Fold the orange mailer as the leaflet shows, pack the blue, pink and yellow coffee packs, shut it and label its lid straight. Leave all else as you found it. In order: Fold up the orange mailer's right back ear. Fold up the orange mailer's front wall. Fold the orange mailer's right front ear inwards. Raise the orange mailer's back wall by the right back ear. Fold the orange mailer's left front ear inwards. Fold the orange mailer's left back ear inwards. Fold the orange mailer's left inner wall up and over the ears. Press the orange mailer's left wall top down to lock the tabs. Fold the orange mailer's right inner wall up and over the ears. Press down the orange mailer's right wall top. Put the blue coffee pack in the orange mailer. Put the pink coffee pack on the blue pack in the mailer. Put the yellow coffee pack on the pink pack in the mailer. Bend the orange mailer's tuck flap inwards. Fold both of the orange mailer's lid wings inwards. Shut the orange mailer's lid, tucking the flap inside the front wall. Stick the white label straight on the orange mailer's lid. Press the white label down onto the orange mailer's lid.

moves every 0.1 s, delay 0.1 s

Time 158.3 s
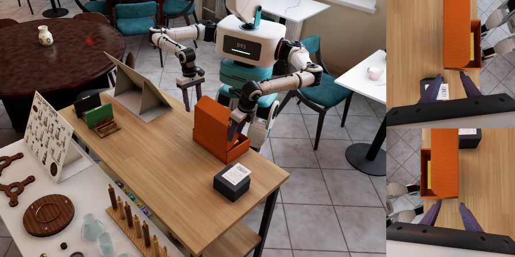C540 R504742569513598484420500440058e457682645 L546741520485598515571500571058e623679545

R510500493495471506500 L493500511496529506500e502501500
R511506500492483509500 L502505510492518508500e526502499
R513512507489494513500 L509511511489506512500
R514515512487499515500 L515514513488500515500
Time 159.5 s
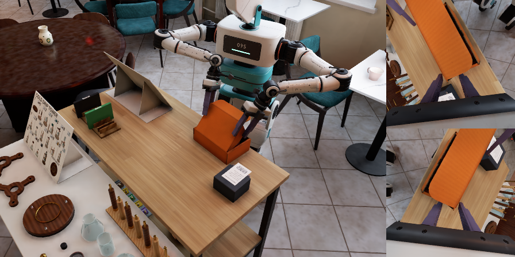C540 R520755576484589458459455421050e463682635 L556755535456589489584545529051e660688551

R506513506503500497500 L506513505503501497500
R499504505 L504504498503500497500
R492496505 L503496491
R491494503 L502493491
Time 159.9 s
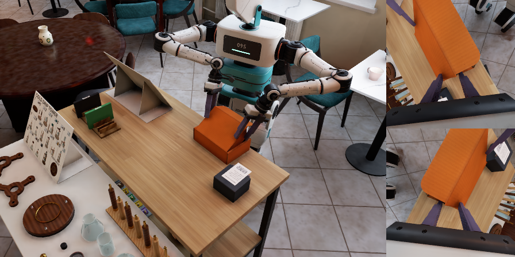C540 R522760579486590460458458420050e463685634 L558760537458591492586542530050e661690551

R494497502 L501496494
R497499501 L501498497
L500499499
hold
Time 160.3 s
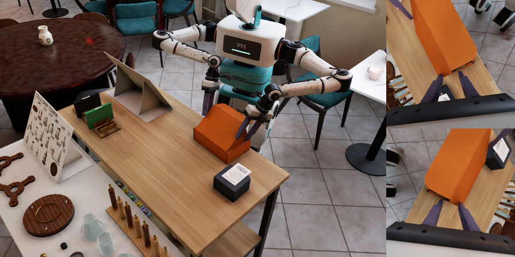C540 R519758580486591460458458419050e461684637 L559758534459591492586541530050e661689551

hold
hold
R500500500
L500501500
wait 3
